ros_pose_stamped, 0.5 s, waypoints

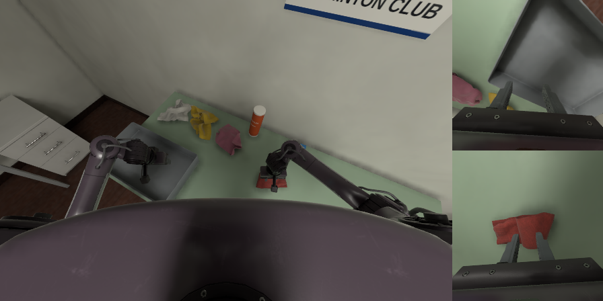R 350 -225 103, -1 -13 -99, 6 99 -13, 30. L 398 298 211, 26 0 -97, 0 100 0, 55. Base. Head 0 62. Camera 119 0 853, 47 0 -88, 0 -100 0
right_pose: {position: {x: 0.3499, y: -0.2250, z: 0.1029}, orientation: {x: -0.029, y: -0.997, z: 0.067, w: 0.002}}
right_gripper: {position: 0.0303}
left_pose: {position: {x: 0.3976, y: 0.2978, z: 0.2107}, orientation: {x: -0.002, y: 0.991, z: -0.001, w: 0.130}}
left_gripper: {position: 0.0549}
base: {forward: 0.0000, left: 0.0000, turn_left: 0.000}
head: {pan: 0.001, tilt: 1.082}

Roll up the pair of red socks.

right_pose: {position: {x: 0.3675, y: -0.1915, z: 0.0764}, orientation: {x: -0.085, y: -0.989, z: 0.119, w: 0.010}}
right_gripper: {position: 0.0503}
left_pose: {position: {x: 0.3979, y: 0.2984, z: 0.2104}, orientation: {x: -0.002, y: 0.991, z: -0.001, w: 0.130}}
base: {forward: 0.0000, left: 0.0001, turn_left: 0.000}
